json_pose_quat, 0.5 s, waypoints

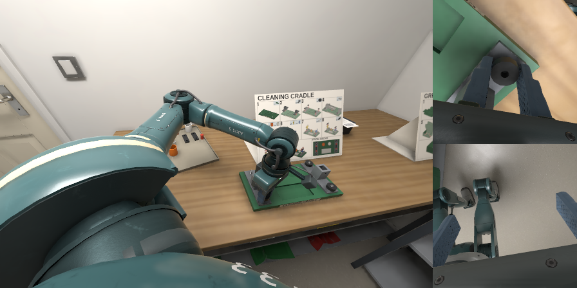R 329 -319 322, 0 0 -100, 0 -100 0, 110. L 378 168 50, 0 -1 -100, -100 4 0, 29. Base. Head 49 37. Camera 86 66 460, 52 61 -60, 76 -65 0
{"right": {"position": [0.329, -0.319, 0.322], "rotation": [0.000, 1.000, 0.000, 0.000], "gripper": 0.110}, "left": {"position": [0.378, 0.168, 0.050], "rotation": [0.005, 0.692, -0.722, 0.003], "gripper": 0.029}, "base": [0.000, 0.000, 0.000], "head": [0.862, 0.648]}

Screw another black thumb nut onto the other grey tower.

{"left": {"position": [0.378, 0.168, 0.041], "gripper": 0.023}}
